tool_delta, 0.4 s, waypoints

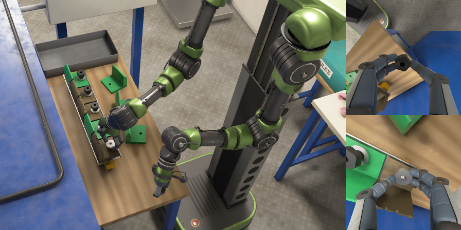R -92 1494 998, 2 100 -1, 83 -2 -56, 28, tips 0 -24 145, 12 21 146, -12 22 146. L 112 1421 762, 1 100 0, -38 0 -92, 25, tips 0 21 144, 12 -21 146, -12 -21 146. Base. Camera 2438, 9 79 61, 99 -11 0

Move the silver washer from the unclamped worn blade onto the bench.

R500500489500500500485t500514496i500490497m500488496 L500500500500500500485t500479492i500520492m500520493 B500500500
